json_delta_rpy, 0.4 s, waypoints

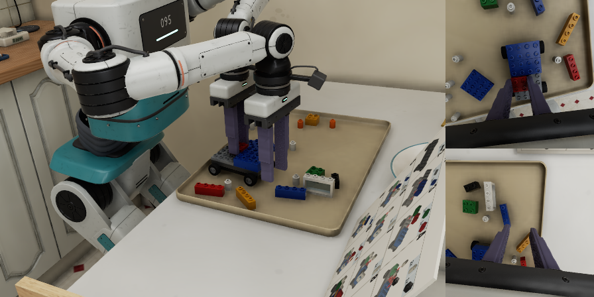R 474 -192 837, 0 0 -100, -21 -98 0, 42. L 347 -70 813, 0 -1 -100, -20 -98 0, 30. Base. Camera 744 -976 1310, -39 80 -45, 91 40 -7

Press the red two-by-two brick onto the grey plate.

{"right": {"position": {"x": 0.6, "y": -0.3, "z": -0.5}, "rotation": {"roll": 0.0, "pitch": 0.1, "yaw": 0.0}}, "left": {"position": {"x": -0.5, "y": 0.3, "z": -0.5}, "rotation": {"roll": -0.1, "pitch": 0.2, "yaw": -0.1}, "grip": 0.35}, "base": {"forward": -0.5, "left": 0.0, "turn_left": 0.0}}
